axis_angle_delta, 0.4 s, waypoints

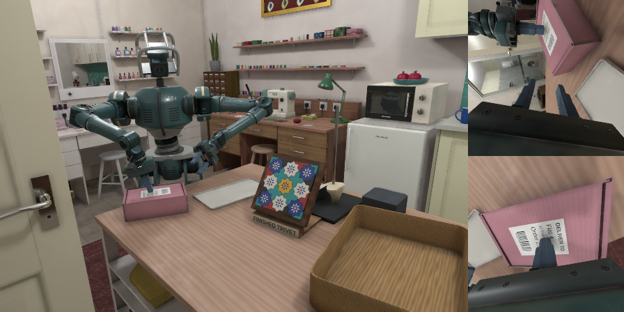R 530 -25 89, -4 24 -97, 14 -96 -24, 0. L 459 163 143, 79 -51 -33, -8 46 -88, 42. Base. Camera 1704 194 557, -95 10 -29, 11 99 -4

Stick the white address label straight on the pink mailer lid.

right position: 0.0 0.2 -0.5
left position: -0.2 1.4 0.3; rotation: -0.10 0.58 -0.80 0.1; gripper: 5.0
base: 0.0 0.0 0.0
